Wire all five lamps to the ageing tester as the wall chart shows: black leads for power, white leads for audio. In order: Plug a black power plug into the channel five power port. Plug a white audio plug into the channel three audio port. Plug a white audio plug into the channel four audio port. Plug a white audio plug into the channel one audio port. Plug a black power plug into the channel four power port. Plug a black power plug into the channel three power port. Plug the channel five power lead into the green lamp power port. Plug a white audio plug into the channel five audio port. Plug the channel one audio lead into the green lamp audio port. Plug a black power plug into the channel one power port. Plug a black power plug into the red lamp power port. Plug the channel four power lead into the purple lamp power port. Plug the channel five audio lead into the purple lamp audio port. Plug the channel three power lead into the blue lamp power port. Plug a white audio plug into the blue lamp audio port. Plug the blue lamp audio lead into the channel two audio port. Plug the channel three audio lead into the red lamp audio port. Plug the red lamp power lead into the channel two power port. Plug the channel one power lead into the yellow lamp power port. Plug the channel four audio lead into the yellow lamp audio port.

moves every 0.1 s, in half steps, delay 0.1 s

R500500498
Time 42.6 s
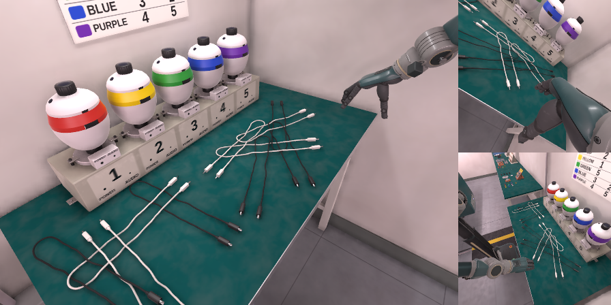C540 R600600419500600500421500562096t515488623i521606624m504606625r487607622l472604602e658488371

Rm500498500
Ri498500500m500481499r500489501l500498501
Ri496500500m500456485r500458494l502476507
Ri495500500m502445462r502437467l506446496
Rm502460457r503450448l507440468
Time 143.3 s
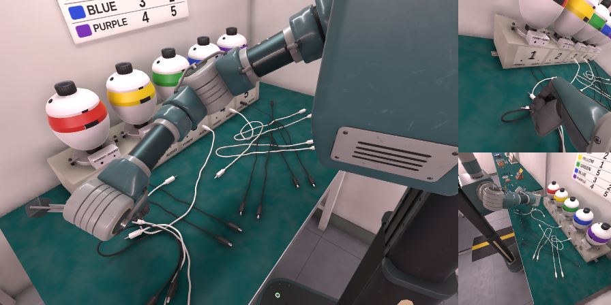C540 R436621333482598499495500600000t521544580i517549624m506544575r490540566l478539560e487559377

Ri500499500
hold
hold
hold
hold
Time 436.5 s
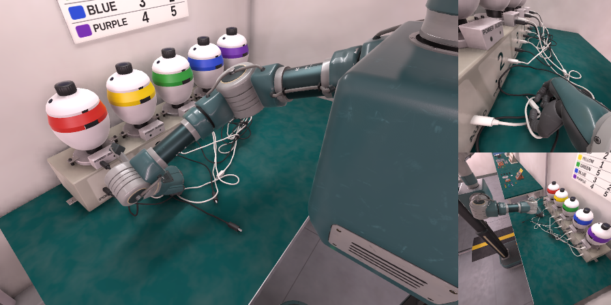C540 R448637378471588537579500561008t517530605i518563608m506543575r490540566l478539560e506564380

Rt500503501i501495500
Rr500501500
R500500498t501504501i501495500
Rt500499500i500494500
Rt500502498i500497498m500501499
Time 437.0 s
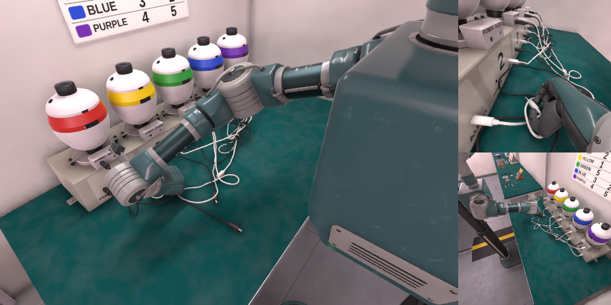C540 R447637378471588537579500561004t518532607i518559609m506543575r490540566l478539560e506564380

Rt500508496i501493495m500500497r500500497l501500498
Rt501513495i502489493m500500497
Rt501512495m500500497r500500497l501500497
R501498492t501510495i502492496m500500497r500500497
R500494480t501511494i502491495m500500497l501500497e503518494
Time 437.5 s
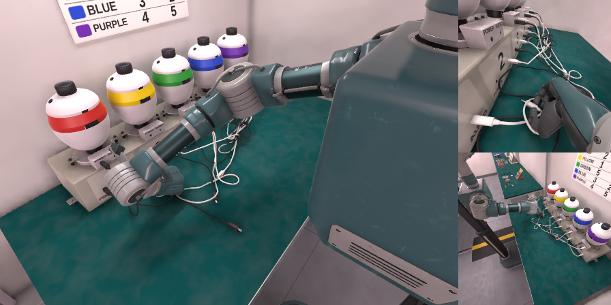C540 R447637378471588537579500561001t518534606i519556607m506543571r490541563l479539557e506564380

R501492466t501512494i502490495m500500497r500500497e503532486
R502494458t501508496i501492497m500500497l500500498e502534482
R501490464t501510495i501491496m500500497r499500497l500500498e499520484
R500484480t501512494i502490494m500500497l500500498
R501466494t500513493i501488493m500500497r500501497l500501498
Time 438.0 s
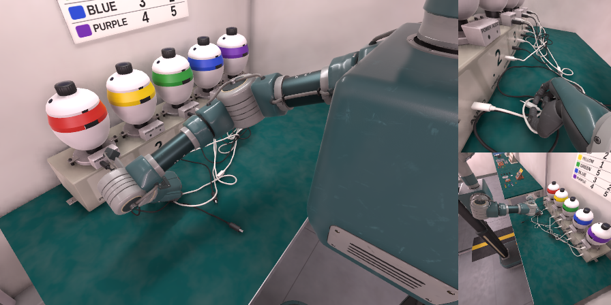C540 R447635371471588537579500561000t519534607i520555608m506543566r490540559l479539554e506569377

R502444498m500501498r500501498
R502444500t500512494i496491495l500501499e496464516
R502468500t501506498m500501499r500501499l500501499e495474509
Rt501507497i499494497l500501499
Rt502509495i501492495r500501499l500501499
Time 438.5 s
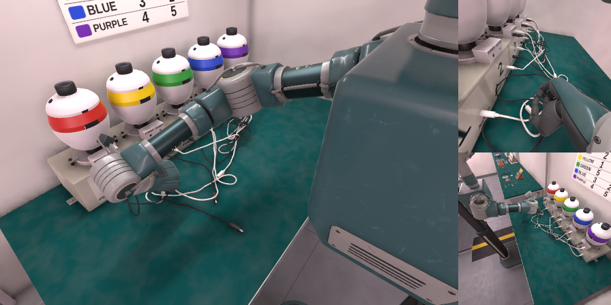C540 R448626371471588537579500561000t517540605i520550606m506545563r490542557l478541551e505563380

Rt502510495i500491495r499502499
hold
Rt502508496i500492496r500501500
Rt502501499i500501499m500499504r500500503l500500502
Rt501490501i499513501m500499509r500497505l501498507
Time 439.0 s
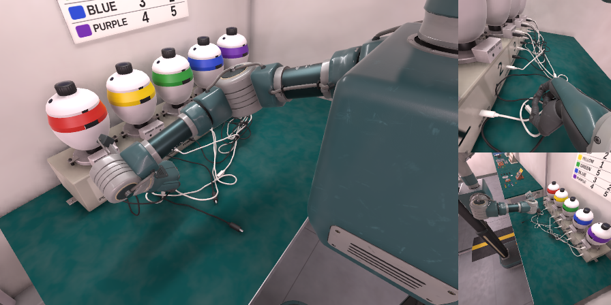C540 R447626370471588537579500561000t517540605i521550606m506544564r490543556l478542551e505563380

Rt500485501i497520501m500500508r500498506l501498505
Rt499486501i497516501m500500506l500499503
Rm500500504r500500502l500500502
Rr500500502
Rr500500502
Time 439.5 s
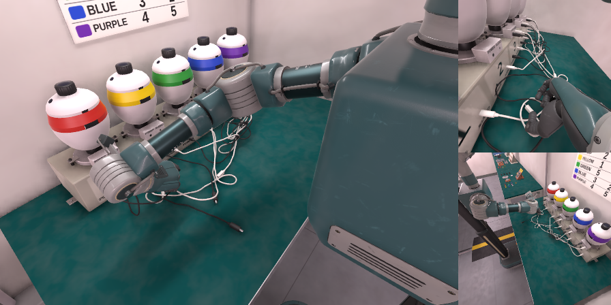C540 R447626370471588537579500561017t517525606i517569607m506544574r490541563l478540557e505563380

Rr500500502l500500502
Rr500500502
hold
Rr500499501l501499501
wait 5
R502500500
hold
hold
hold
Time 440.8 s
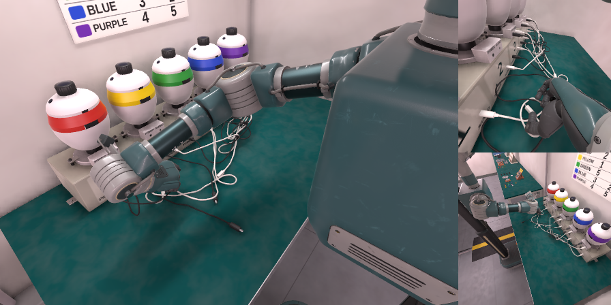C540 R448626371471588537579500561017t517524606i517569607m506544574r490540566l479539560e505563380

R498508502500518500500t501504500i500496500
R497518506500536500500t501505500i500495500e481506468
R496526504500546500500e476508456
R496526500500544500500
R498536498500530500500t500498500
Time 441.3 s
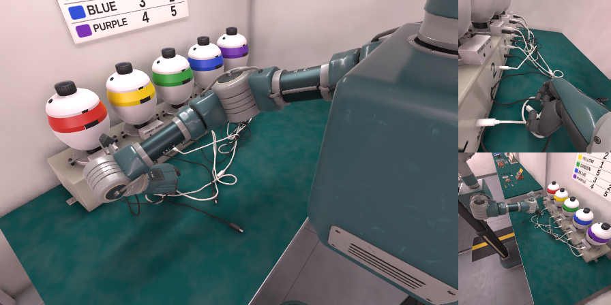C540 R447629372479588542590500544010t518529606i518565608m506544574r490540566l479539560e503564375

R500542498500516502500t500500499i501497499m500500499r500500499l500500499
R502532498t500499500i500499500m499500500r500500501
Rt500501500i500498500r500501500
Rt500505498i501495498m500500498r500501498l500501498
R502500500t500510497i501491496m501500497r500500497l501500497
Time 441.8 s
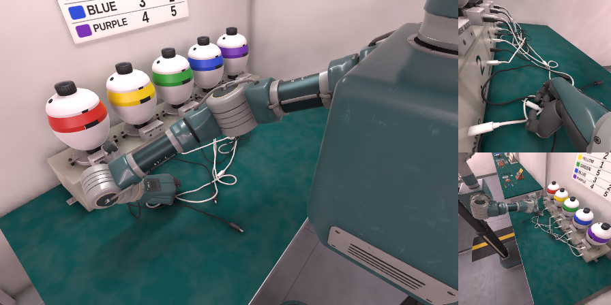C540 R447637372485588544595500531009t518529606i518563607m506544574r490540566l479539559e501569369

Rt500507498i501493497m501500497r500500497l501501497
Rt500503500i500497500m500500497r500500497
Rt500499501i500501502m500500497r500500497l501500498
Rt499497502i499503503m500500497r500500497l500500498
Rt499498501i499502502m500500499r500501500l499500500
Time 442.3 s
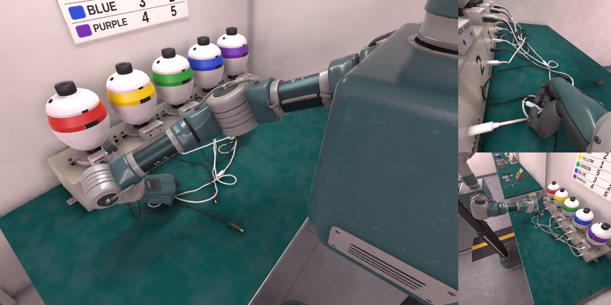C540 R447636372485588544595501531001t518534605i519557606m507544569r490541561l479540555e501568369

Rm500500502r500500502l500500502
Rm500500504r500500503l500500503
Rr500500503
Rl500500502
Rm500500501
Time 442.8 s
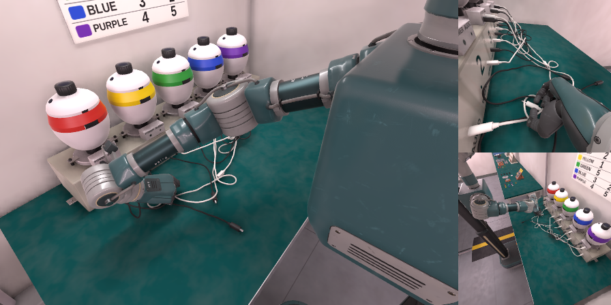C540 R447637372485588544595501531004t517533606i518559608m507543571r490541563l479540557e501569369

Ri500499500
Rm500500501
R500500500
R498500500500502498500
R498502500
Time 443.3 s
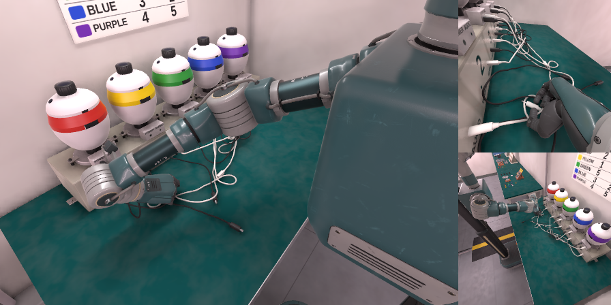C540 R447637372485588544595501531003t517533606i518559608m507543572r490541564l478540558e501569369

R500506498
R500510498502500500500
R500512498
R502500498500500500500
hold
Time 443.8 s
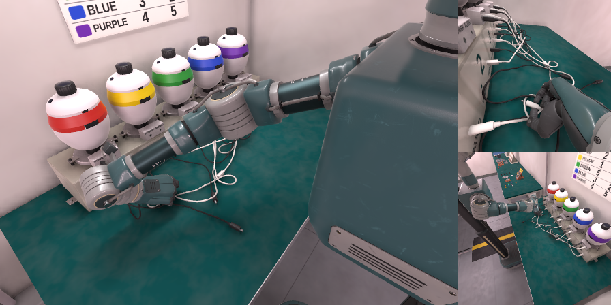C540 R447637372487588545595499530003t517533605i518559608m507543572r490541564l478540558e500569367

Rt500500501
hold
R500500498
hold
hold
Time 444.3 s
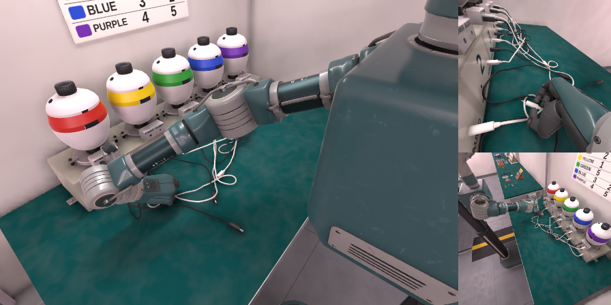C540 R447637372487589544595499530003t517533606i518559608m507543572r490541564l478540558e500569367

Rt500503499i500497499
Rt501507497i501493497m500500498r500500498l501500498
Rt501511495i502490495m500500497r500500497
Rt501511495i502490494m500500497l501500498
R502498496i502489494m500500497r500500497l500500498
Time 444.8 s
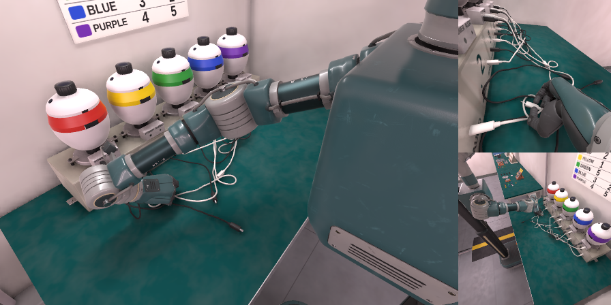C540 R447637372487589544595499530000t518535605i518557607m507543571r490541563l479540557e500569367

R503496490m500500497l500500498
R506494483t501511494m500500497r500500497l500500498
R506492477t501508496i502492496m500500497l500501498
R506488481t500505497i501494497m500500497r500501497l500501498
R503484488l500501498
